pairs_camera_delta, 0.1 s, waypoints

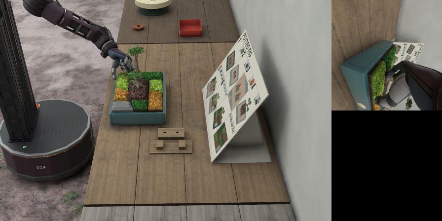R -163 -129 1655, 2 94 -33, 100 -2 -1, 34, tips 13 7 104, 13 68 105, 5 38 53, -8 36 47, -19 35 42. Base. Camera 957, -2 -80 -59

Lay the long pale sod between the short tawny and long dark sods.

position x=+0 y=-8 z=-5 rotation rx=-0.4 ry=+0.1 rz=+0.1 grip=-1 thumb thumb_x=-1 thumb_y=+1 thumb_z=+0 index index_x=+0 index_y=+2 index_z=+0 middle middle_x=+0 middle_y=-1 middle_z=+5 ring ring_x=+0 ring_y=-3 ring_z=+3 little little_x=+1 little_y=-2 little_z=+4 | base forward=+0 left=+0 turn_left=+0.0
